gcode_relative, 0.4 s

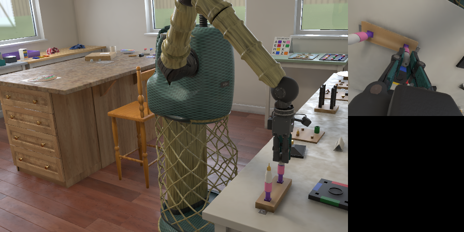R 777 -318 123, 1 0 -100, -38 92 0, 17. Base. Camera 1441 -1271 655, -76 57 -32, 62 79 -5

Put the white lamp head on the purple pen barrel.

G91 G1 X-0.3 Y-1.0 Z-1.2 A-0.2 B0.1 C-20.8 S0.0
